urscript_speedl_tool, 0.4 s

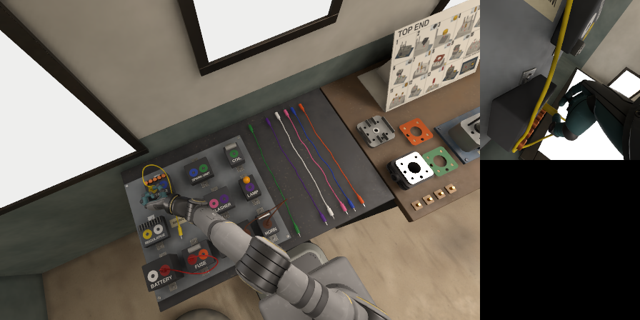R -360 825 220, -52 30 80, -83 4 -55, 9, tips 12 24 91, 15 54 92, 6 37 55. Base. Camera 901, -6 93 36, 100 6 0

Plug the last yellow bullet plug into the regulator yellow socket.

speedl(in_tool([-0.064, 0.002, -0.088, -0.15, 0.54, 0.23]), a=5)
rq_move(225)
set_thumb([0.003, 0.005, -0.002])
set_index([0.001, -0.001, -0.002])
set_middle([0.000, -0.002, 0.010])
set_base([0.000, 0.000, 0.000])
